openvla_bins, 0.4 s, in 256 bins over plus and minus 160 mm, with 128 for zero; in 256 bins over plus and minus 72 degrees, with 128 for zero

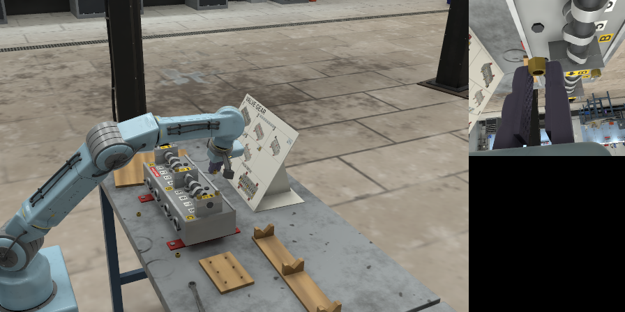R -63 38 1547, -25 66 71, -84 22 -50, 12. Base. Camera 922, 1 -90 -43

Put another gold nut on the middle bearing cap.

83 102 180 129 119 123 0 128 128 128
